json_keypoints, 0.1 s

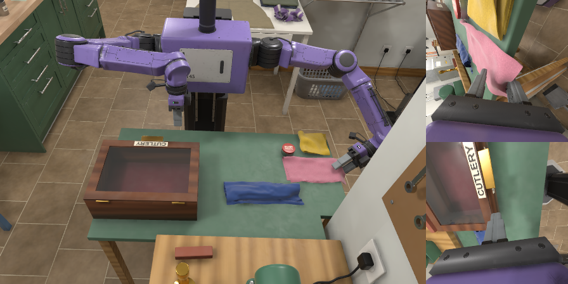R 357 -93 192, 17 0 -98, -98 -1 -17, 0. L 401 538 3, 32 -78 -54, -1 57 -82, 44. Base. Camera 1131 8 931, -68 2 -73, -1 100 4
{"right": {"points": [336.5, -92.3, 310.3, 367.2, -92.7, 193.8, 347.5, -92.9, 190.4]}, "left": {"points": [362.6, 631.6, 68.4, 400.6, 556.8, -23.2, 401.0, 520.0, 29.6]}, "base": [0.0, 0.0, 0.000]}

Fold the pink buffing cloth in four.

{"right": {"points": [335.9, -92.9, 310.3, 366.7, -93.1, 193.9, 347.0, -93.4, 190.4]}, "left": {"points": [361.8, 644.0, 72.9, 399.9, 563.1, -11.3, 400.2, 534.4, 32.7]}}
